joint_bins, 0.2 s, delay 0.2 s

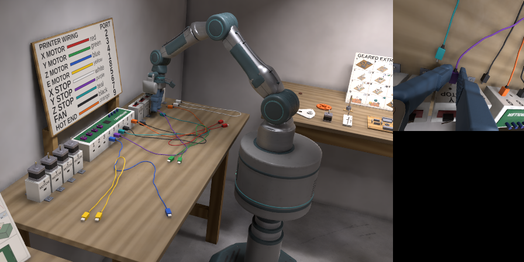R joints 15 43 85 13 55 -24, 639 -117 888, 1 19 -98, -1 98 19, 14. Torso joints 143. Base. Camera -139 1629 1701, 27 -86 -43, -94 -34 7

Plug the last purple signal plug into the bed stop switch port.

127 131 124 128 129 128 0 128 128 128 128
